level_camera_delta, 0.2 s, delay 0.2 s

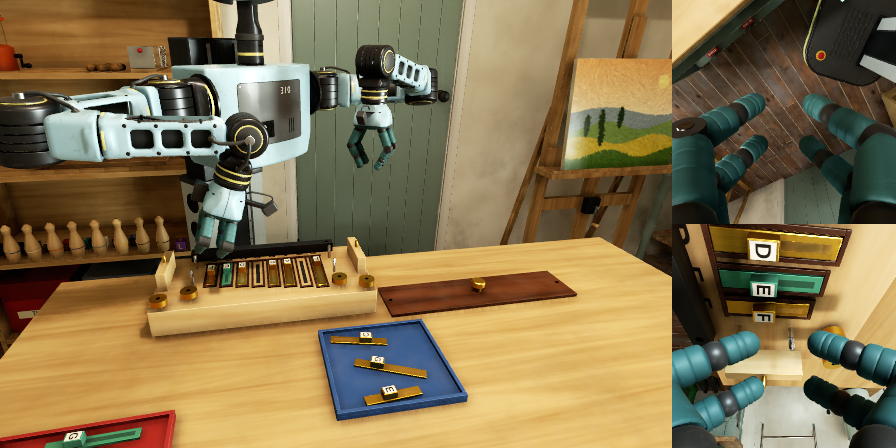R -224 339 640, -36 93 -12, 28 -1 -96, 28, tips 19 -22 109, 19 22 109, -19 22 109, -19 -22 109. L 86 251 948, 0 100 0, -92 0 40, 26, tips 19 21 131, 19 -21 131, -19 -21 131, -19 20 131. Base. Camera 442, 0 40 92, 100 -1 0

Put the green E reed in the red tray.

R502514517501511500499t500500500i500500500m500500500r500501500 L500500500500500500499t500501500i500500500m500500500r500500500 B500500500
